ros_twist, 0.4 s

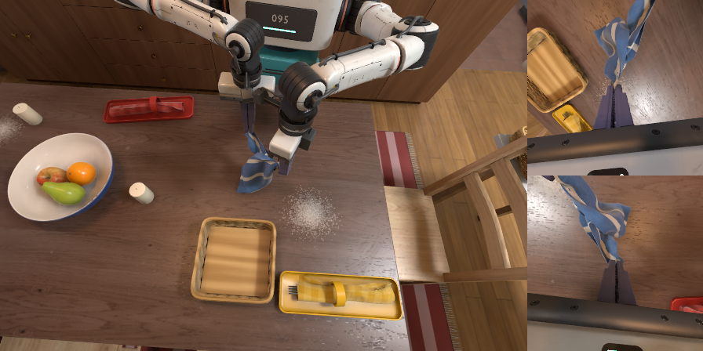R 441 -32 173, 8 1 -100, 9 -100 0, 2. L 562 91 194, 8 0 -100, -96 28 -7, 3. Base. Camera 854 82 754, -42 -7 -90, -19 98 2

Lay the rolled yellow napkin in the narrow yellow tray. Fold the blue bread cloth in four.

right_twist: {linear: {x: 0.010, y: -0.036, z: 0.045}, angular: {x: -0.07, y: -0.12, z: 0.57}}
right_gripper: {position: 0.000}
left_twist: {linear: {x: -0.022, y: 0.001, z: 0.035}, angular: {x: 0.00, y: -0.10, z: 0.16}}
left_gripper: {position: 0.006}
cmd_vel: {linear: {x: 0.000, y: 0.000}, angular: {z: 0.000}}
